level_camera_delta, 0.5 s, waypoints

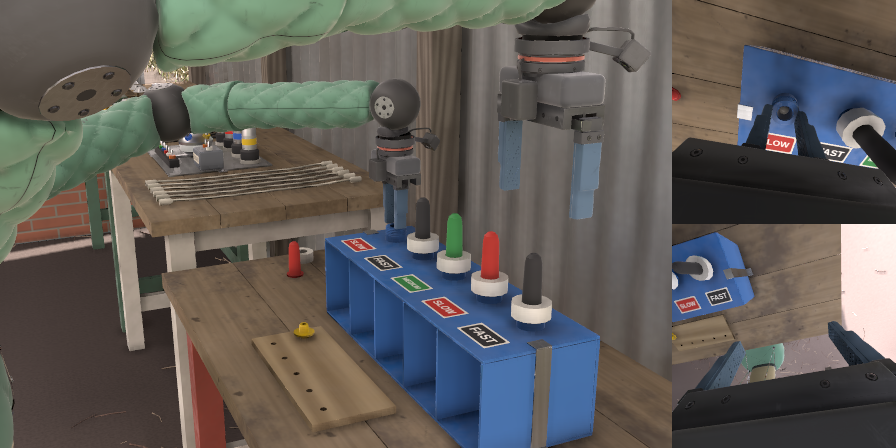R 205 212 793, 0 100 0, 37 0 -93, 110. L 98 422 1407, 0 100 0, 37 0 -93, 30. Base. Camera 611, -1 29 96, 100 2 0

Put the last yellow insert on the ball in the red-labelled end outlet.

R500500500 L494482495500500500505 B500500500
